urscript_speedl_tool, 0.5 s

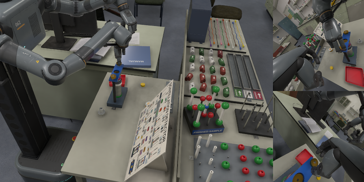R -89 717 1094, 0 100 0, -15 0 99, 42, tips 17 17 123, 26 76 124, 6 76 125, -13 40 67. L -40 645 1243, 0 100 0, -63 1 77, 11, tips 17 -27 107, 26 -65 109, 6 -44 75, -13 -40 66. Base. Camera 958, 1 66 75, 100 -2 0

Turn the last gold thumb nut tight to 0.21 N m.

speedl(in_tool([-0.002, 0.001, 0.042, -0.01, -0.02, 0.00]), a=5) # right
rq_move(148) # right
set_thumb([0.001, 0.002, -0.001]) # right
set_index([0.000, -0.002, 0.000]) # right
set_middle([0.000, -0.002, 0.001]) # right
set_ring([0.000, 0.000, -0.002]) # right
speedl(in_tool([0.000, 0.000, 0.000, 0.00, 0.00, 0.00]), a=5) # left
rq_move(224) # left
set_thumb([0.000, 0.000, 0.000]) # left
set_index([0.000, 0.000, 0.000]) # left
set_middle([0.000, 0.000, 0.000]) # left
set_ring([0.000, 0.000, 0.000]) # left
set_base([0.000, 0.000, 0.000])
